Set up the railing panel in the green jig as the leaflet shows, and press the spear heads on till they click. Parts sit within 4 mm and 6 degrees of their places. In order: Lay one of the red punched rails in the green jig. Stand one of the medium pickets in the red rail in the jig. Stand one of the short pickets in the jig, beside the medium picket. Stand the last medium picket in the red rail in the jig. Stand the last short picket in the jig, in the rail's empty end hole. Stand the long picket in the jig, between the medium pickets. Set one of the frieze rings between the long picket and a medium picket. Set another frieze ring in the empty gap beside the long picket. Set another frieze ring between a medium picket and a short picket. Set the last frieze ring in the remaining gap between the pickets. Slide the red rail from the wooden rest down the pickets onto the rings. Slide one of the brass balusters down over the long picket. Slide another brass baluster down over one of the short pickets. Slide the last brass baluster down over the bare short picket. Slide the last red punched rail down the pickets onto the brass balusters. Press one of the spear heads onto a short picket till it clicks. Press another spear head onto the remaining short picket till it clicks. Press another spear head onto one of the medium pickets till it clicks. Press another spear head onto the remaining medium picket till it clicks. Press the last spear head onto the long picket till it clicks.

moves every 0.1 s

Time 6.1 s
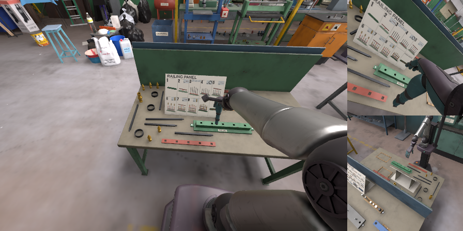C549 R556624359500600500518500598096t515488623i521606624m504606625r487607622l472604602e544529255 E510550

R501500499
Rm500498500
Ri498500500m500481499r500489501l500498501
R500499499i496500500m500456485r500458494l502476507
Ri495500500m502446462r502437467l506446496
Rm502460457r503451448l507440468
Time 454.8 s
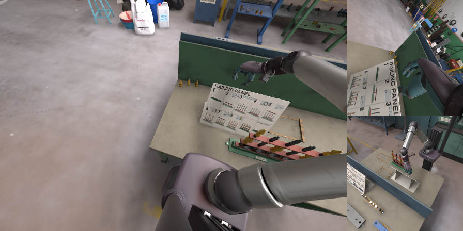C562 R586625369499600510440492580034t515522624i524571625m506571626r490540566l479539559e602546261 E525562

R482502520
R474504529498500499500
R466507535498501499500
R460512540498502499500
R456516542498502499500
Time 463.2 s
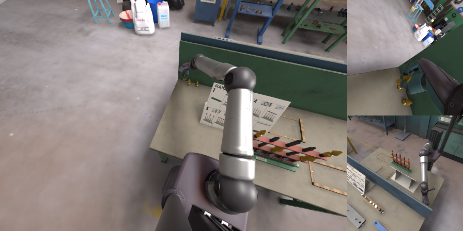C562 R524672425504600500455502589004t515538624i523556625m506558624r489543556l478542551e558580326 E525562

R527442468499498497500
R528444465498497497500
R529446463498497497500
R530449461498496497500
R531451459498495497500e525463460
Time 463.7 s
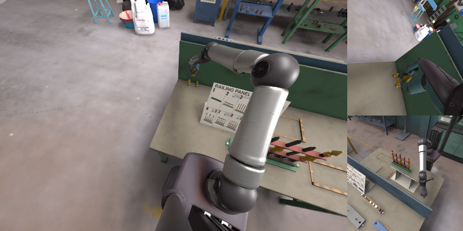C562 R536649411508600498452506587004t515538624i524555625m506558625r489543556l478542551e566558311 E525562

R532454456498494498500
R533457454498494498500
R535460452498493499500
R535463451498493499500
R537466450497492499500
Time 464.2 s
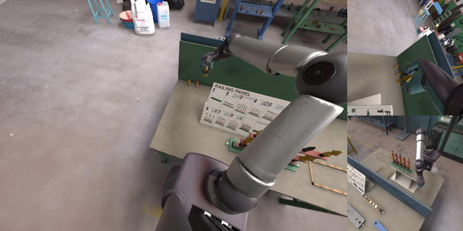C562 R550631392511599497444509583004t515538624i524555625m506558625r489543556l478542551e577544291 E525562

R538469449496491499500
R539473448496490500500
R540476447496490500500
R541479446496490501500
R542482446495490501500
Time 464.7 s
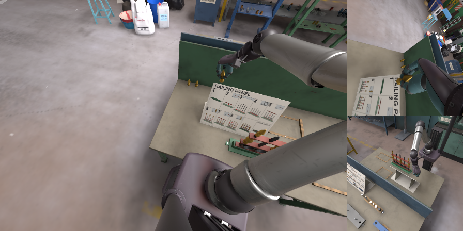C562 R566620370513599494434513574004t515538624i524555625m506558625r489543556l478542551e582537271 E525562

R543485446495489502500t502513495m500492496
R544487446495488502500
R544490445496488502500
R544492445496488502500
R545496445497488503500
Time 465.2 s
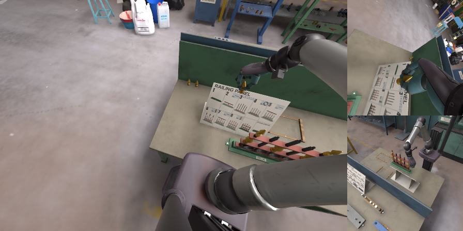C562 R584615347512599491423516561004t515538623i524555625m506558624r489543556l478542551e583534256 E525562

R545498445498488504500
R545501444500488505500
R545503444501488505500e513506472
R544506443503488506500
R544508443505489506500
